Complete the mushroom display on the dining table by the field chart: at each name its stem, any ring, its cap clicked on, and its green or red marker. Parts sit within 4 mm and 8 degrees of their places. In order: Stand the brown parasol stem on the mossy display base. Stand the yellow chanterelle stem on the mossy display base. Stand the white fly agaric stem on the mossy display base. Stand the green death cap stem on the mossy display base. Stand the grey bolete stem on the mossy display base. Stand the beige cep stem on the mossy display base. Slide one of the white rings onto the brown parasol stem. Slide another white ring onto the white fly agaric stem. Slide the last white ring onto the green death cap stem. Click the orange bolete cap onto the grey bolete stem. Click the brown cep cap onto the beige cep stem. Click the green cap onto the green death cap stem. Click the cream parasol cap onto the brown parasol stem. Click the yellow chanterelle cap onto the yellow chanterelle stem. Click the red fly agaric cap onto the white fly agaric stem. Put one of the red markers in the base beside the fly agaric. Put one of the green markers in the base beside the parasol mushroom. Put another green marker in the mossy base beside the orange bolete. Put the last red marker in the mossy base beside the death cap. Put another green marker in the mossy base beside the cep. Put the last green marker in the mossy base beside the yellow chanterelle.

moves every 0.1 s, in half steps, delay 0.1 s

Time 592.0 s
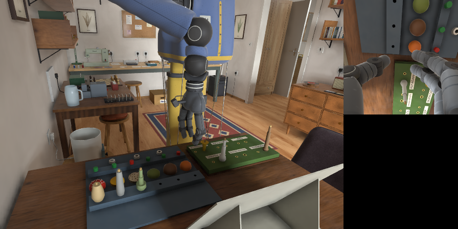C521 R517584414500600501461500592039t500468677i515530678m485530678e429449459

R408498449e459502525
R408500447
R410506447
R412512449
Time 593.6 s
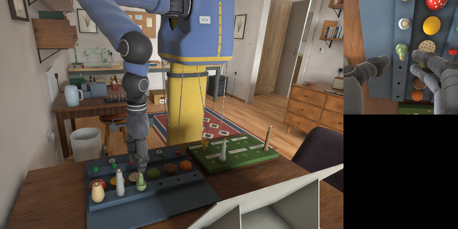C521 R478596391500600500461500592035t500471677i515528678m485528678e419453465

R502554504t500505500i500494500m500494500
R502552502t500505500i500494500m500494500
R502544502t500505500i500494500m500494500
R500530504t500505500i500494500m500494500
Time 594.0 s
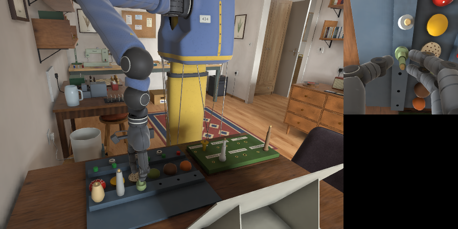C521 R478608391500600501461499592022t500477677i515522679m485520678e423459462

R500516504t500505500i500494500m500494500
Rt500505500i500494500m500494500
Rt500505500i500494500m500494500
R500496502t500505500i500494500m500497500
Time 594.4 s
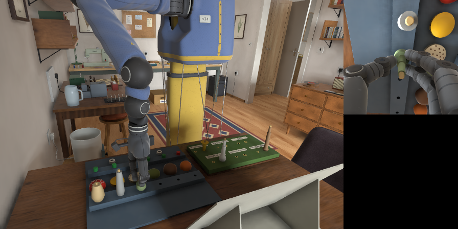C521 R478612392500600500461500592010t500483677i515515679m485514679e423461462

Rt500499500i500494500m500500499
Rt500502499i500498499m500497499
Rt500505498i500497498m500494498
Ri500499499m500495499
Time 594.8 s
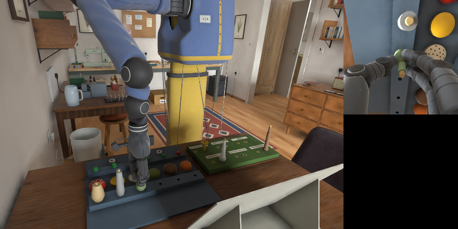C521 R478612392500600500461500592006t500483677i515511679m485513678e423461462

Rm500496499
hold
R502494502i500498499
R502484502
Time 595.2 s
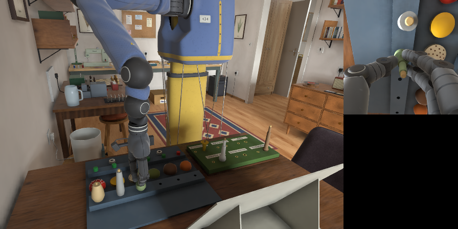C521 R478612392500600500461500592005t500484677i515511678m485512679e423461462

R502474502
R500460504
R504452506
R519448517m500495498e496476502
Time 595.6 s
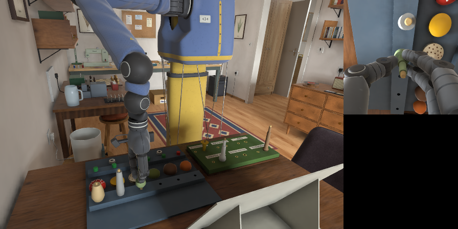C521 R478606392500600500461500592005t500485677i515511678m485512679e420458464

R537450531
R560458550i500497499
R574468564
R580478570t500505498
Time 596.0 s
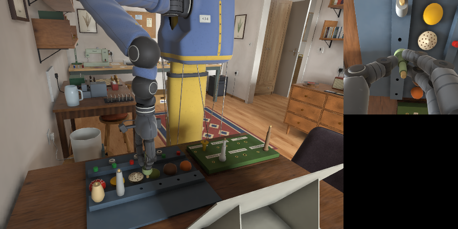C521 R487597400500600500461500592005t500485677i515511678m485512679e420454464

R584484572e522498485
R584492574e527500481
R584492572e531500479
R584494574
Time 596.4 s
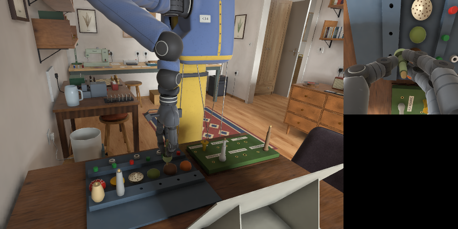C521 R505594414500600499461501592005t500485677i515511678m485512679e425453461

R584494574
R582496574
R582496574e549508473
R582496574e557504470
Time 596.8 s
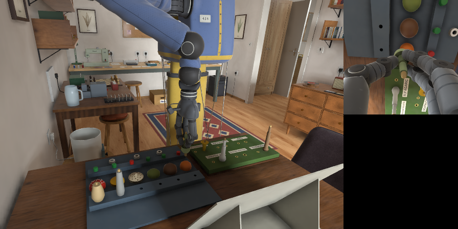C521 R523594430500600499461501592005t500485677i515511678m485512679e434454455

R582496572e561508472
R582496572e563510472
R582496574502502500500
R584496574
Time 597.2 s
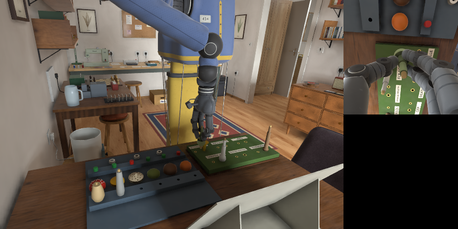C521 R541594445500600499461501592005t500485677i515511678m485512679e449455449

R584500574
R582504572e585518475
R580508570e587516477
R578518568
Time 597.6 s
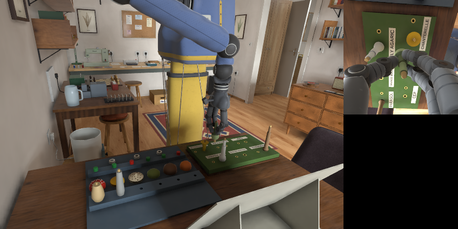C521 R559595460500600499462500593005t500485677i515511678m485512679e468459443

R570528562
R551536544
R529538527
R512530514
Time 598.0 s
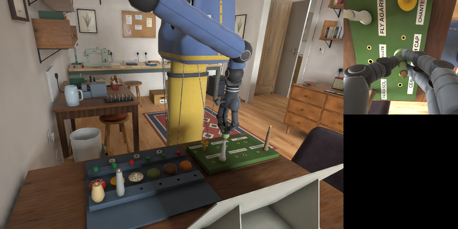C521 R573602471500600500462500593005t500485677i515511678m485512679e482467441

R504518506
R502506502
hold
hold
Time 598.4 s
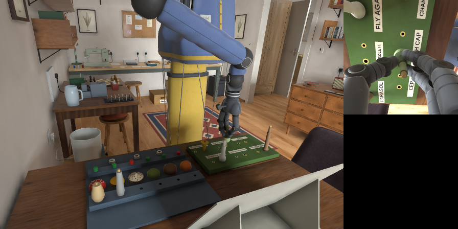C521 R573606472500600500462500593005t500485677i515511678m485512679e483469441

R500498502
hold
hold
R502498502500500502500
R502500502502500504500
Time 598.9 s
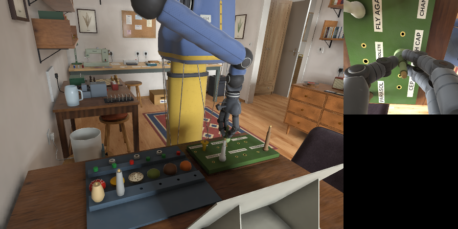C521 R573606472500600500462500593005t500485677i515511678m485512679e483469441

R504502502502500504500
R502504502502500504500
R500506504
R500506504e500504500
